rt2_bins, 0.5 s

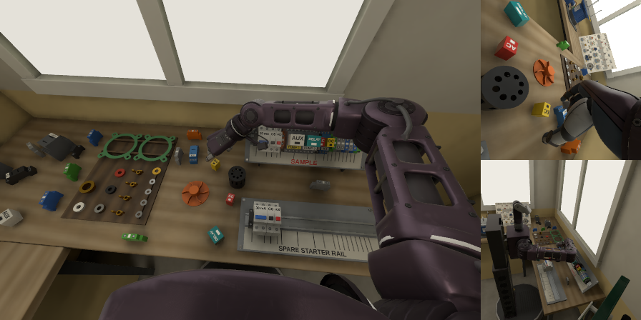R 448 106 81, 30 23 -93, -61 80 0, 44, tips 13 1 104, 13 78 105, 5 37 62, -8 34 55, -18 33 50. Base. Camera 122 5 541, 56 5 -83, 8 -100 0

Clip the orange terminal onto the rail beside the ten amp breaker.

0 156 156 137 132 122 99 116 128 128 128 128 128 128 128 128 128 128 128 128 128 128 128 128 128 128
